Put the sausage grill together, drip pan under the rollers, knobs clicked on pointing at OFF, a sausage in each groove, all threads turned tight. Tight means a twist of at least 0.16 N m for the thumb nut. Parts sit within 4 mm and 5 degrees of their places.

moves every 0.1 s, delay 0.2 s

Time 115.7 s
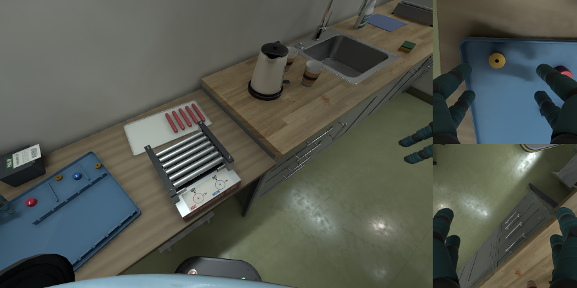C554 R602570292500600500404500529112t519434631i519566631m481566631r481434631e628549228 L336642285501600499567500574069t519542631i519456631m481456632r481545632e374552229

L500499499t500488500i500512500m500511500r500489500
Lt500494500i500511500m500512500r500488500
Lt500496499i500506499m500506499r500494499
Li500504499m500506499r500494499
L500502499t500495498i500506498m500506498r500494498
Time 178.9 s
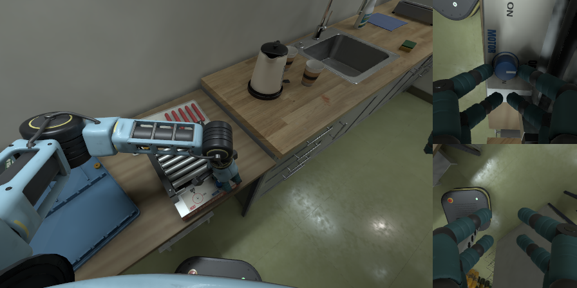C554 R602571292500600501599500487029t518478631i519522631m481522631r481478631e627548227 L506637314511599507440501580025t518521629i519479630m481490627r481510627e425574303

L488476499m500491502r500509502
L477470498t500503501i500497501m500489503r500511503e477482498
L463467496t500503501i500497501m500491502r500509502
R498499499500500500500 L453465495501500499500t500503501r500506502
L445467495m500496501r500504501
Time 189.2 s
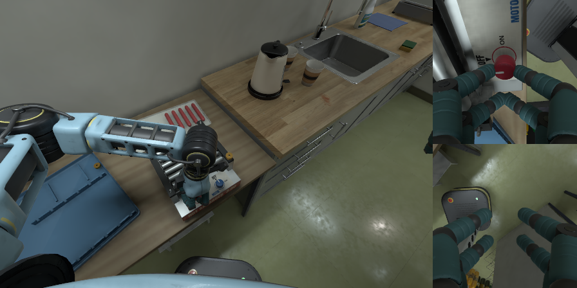C554 R602571292500600500599500487029t518478631i519522631m481522631r481478631e627548227 L482633298482598490546500411016t518516629i519483630m481495627r481505627e416568302

L499506500
L499505500
L499505499
L499506499
L499506499
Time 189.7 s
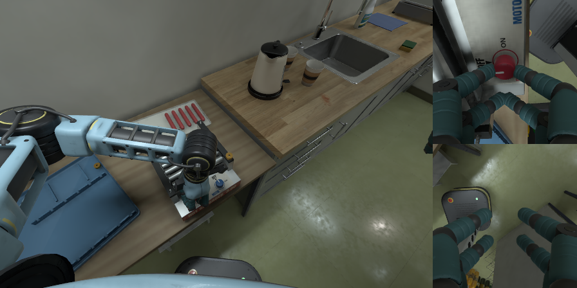C554 R602571292500600500599500487029t518478631i519522631m481522631r481478631e627548227 L482635298482598492546501411016t518516629i519483630m481495627r481505627e416569302

L499506499
L499508499t501473486i499544466
L499509499
hold
Lt500471484i500543469
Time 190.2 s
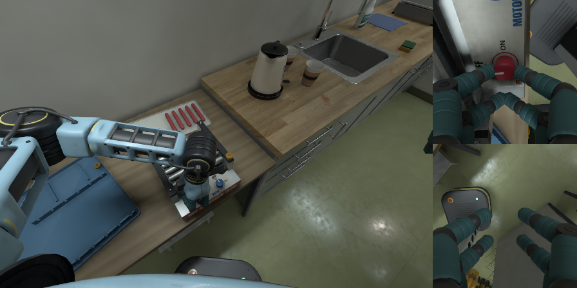C554 R602571292500600501599500487029t518478631i519522631m481522631r481478631e627548228 L482637298482598492546501411017t518516629i519483630m481495627r481505627e416570302

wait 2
L498504499
L498501499t501477489i500535479m500526481r500474482
Lt500492497i500513495m500510495r500490495
R499499499 L499501499t500501500i500499500m500499500r500501500
Lt500503500i500497500m500497500r500503500
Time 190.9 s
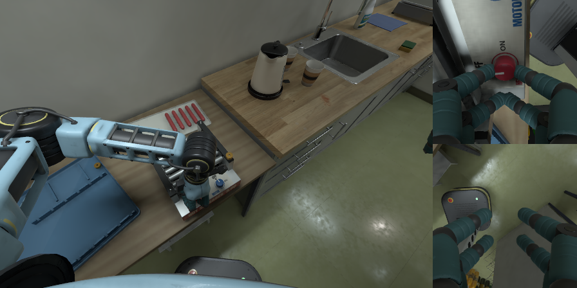C554 R602571292500600500599500487029t518478631i519522631m481522631r481478631e627548228 L482637298483598492546501411017t518516629i519483630m481495627r481505627e416570302

Lt500504500i500495500m500496500r500504500
hold
Lt500502500
Lt500500501i500499500m500490502r500509502
L499498499t500501501m500489502r500511502
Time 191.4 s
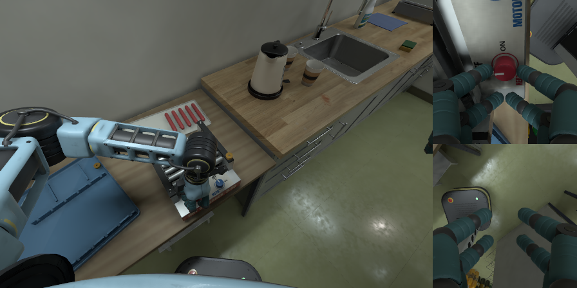C554 R602571292500600500599500487029t518478631i519522631m481522631r481478631e627548227 L482637298482598492546501411027t518521629i519478630m481491628r481509627e416570302

L499491499i500500501m500489503r500511503
L499481500500499500500
L499466500500491500500r500504501
L499453500500483499500t501501501
L498442499501474499500m500499500
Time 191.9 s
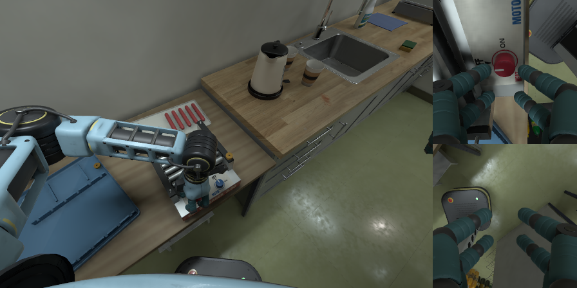C554 R602571292500600500599500487029t518478631i519522631m481522631r481478631e627548227 L482633298482598492547501412029t518522630i519477631m481479631r481521630e416567302

L498436500501469499500m500499500
L497434500501466499500r500501501
L495436501501465499500
L489441503501465499500e483467494
L482448506501464499500e476464487
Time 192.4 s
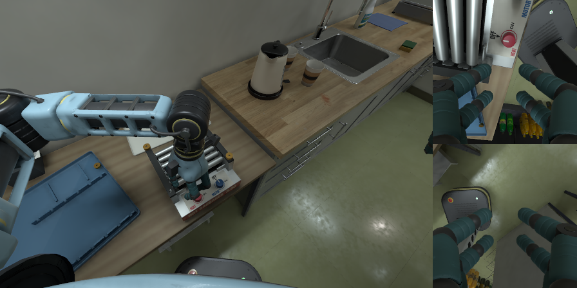C554 R602571292500600500599500487029t518478631i519522631m481522631r481478631e627548227 L481607298489599487578501438030t519523631i519477631m481477631r481523631e411557302

L474457510501464499500e472471482
L468465513501464500500e469481478
L459474517501465500500
L452482520502465500500
L445490523502465500500
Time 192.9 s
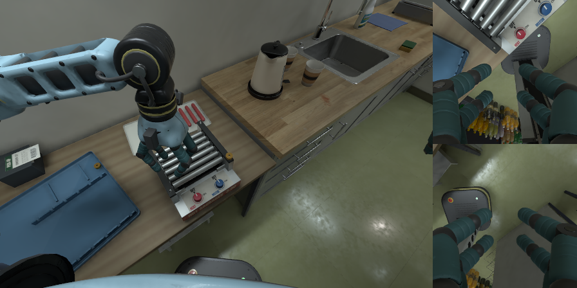C554 R602571292500600500599500487029t518478631i519522631m481522631r481478631e627548227 L472587302498599485599500488030t519523631i519477631m481477631r481523632e398546293

L440496524502465501500
L437499526502466501500
L437501526502466502500
L438503526502465502500
L440506525501465502500
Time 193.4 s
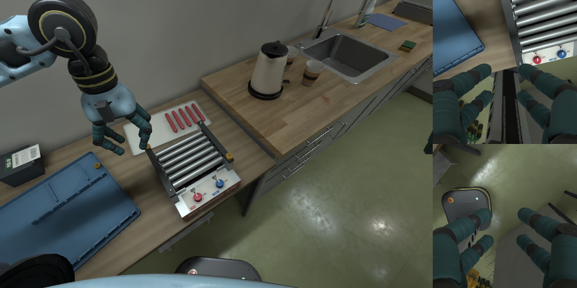C554 R602571292500600500599500487029t518478631i519522631m481522631r481478631e628548227 L448583313506599489592499540030t519523631i519477631m481477631r481523632e383548276

L443510524501465502500
L447514522502465503500
L452519520502465503500
L456523518501465503500
L460529517501466503500
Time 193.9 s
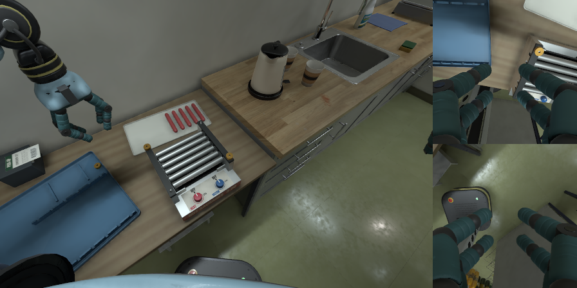C554 R602571292500600500599500487029t518478631i519522631m481522631r481478631e628548227 L423587324508599494558500581030t519523631i519477631m481477631r481523632e377550264

L463533515501465503500
L467538514501465504500
L471543512501465503500
L475549510501465503500
L479553508501465503500
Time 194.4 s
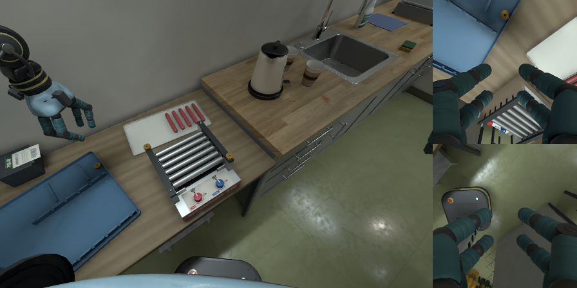C554 R602571292500600500599500487029t518478631i519522631m481522631r481478631e628548227 L406601331507600499508501600030t519523631i519477631m481477631r481523632e376552261

L483558506500465503500
L487561505500466503500
L490563504500467503500
L493560503500469503500
L495549502500476502500
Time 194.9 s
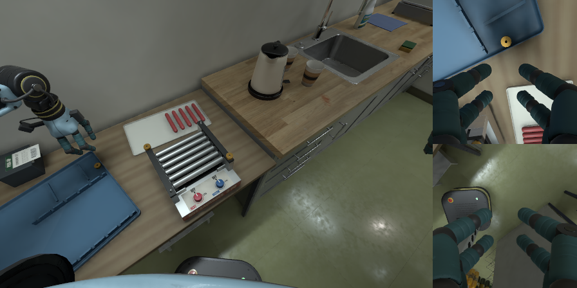C554 R602571292500600501599500487029t518478631i519522631m481522631r481478631e628548227 L398625335503600501457501590030t519523631i519477631m481477631r481523632e377556263

L497535500500483501500e504506509
L499520499500491501500
L500508499501496501500
hold
hold
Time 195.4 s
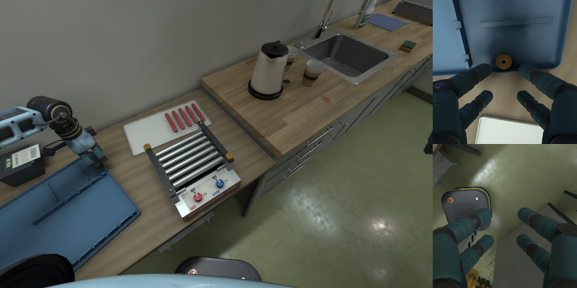C554 R602571292500600500599500487029t518478631i519522631m481522631r481478631e628548227 L396642336501600501432500573030t519523631i519477631m481477631r481523632e378559266

L500500499500500500500
L500501499
L501504500
L501508500499499500500
L501512500
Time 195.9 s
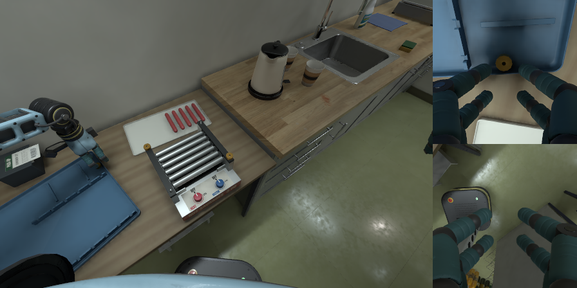C554 R602571292500600500599500487029t518478631i519522631m481522631r481478631e628548227 L396642336500600501431499573030t519523631i519477631m481477631r481523632e378559266

L501514500
L501513500
L500511500
L500507499
hold
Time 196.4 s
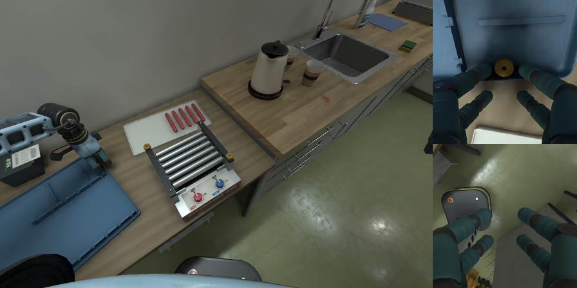C554 R602571292500600500599500487029t518478631i519522631m481522631r481478631e628548227 L396648336500600500431500572030t519523631i519477631m481477631r481523632e380561269

hold
Lt500494500i500506500m500506500r500494500
Lt500489500i500511500m500511500
Lt500494500i500506500m500505500r500494500
Lt500497500i500506500m500505500r500494500
Lt500497499i500504499r500498499
